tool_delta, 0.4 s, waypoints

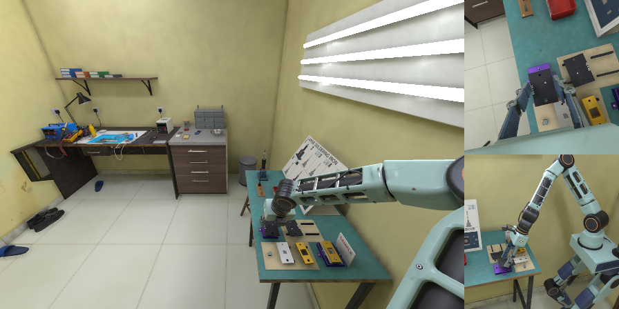R 167 584 509, 1 91 42, 100 -1 0, 57. Base. Camera 1452, 0 45 89, 100 0 0

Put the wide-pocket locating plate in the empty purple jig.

R500497501500500500495 B500500500
